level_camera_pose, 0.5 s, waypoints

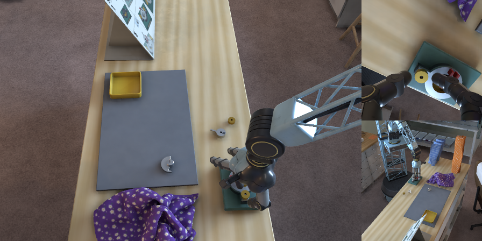R 194 883 426, 1 100 0, -47 0 88, 35, tips 0 -30 176, 30 123 159, 0 28 178, -30 125 157. Camera 952, 1 80 60, 100 -2 0
R549721356501600500453500588035t500500500i500500500m500500500r500500500

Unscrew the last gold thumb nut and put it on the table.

R548721356501600500453500588019t500509500i500502498m500493500r500501500
